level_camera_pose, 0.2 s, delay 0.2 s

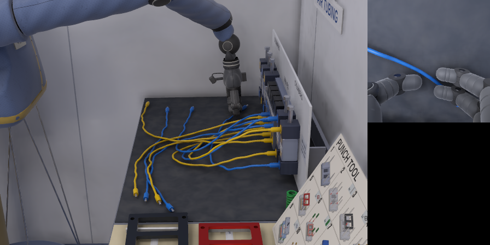R 170 814 1931, 9 99 -8, 4 8 100, 20, tips 0 -22 158, 15 21 160, -15 20 159. Base. Camera 821, -1 40 92, 100 3 0
R543703733509599492504508600020t500500500i500500500m500500500 B500500500

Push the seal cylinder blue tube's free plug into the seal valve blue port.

R540702733508599491503509600021t500499500m500503503
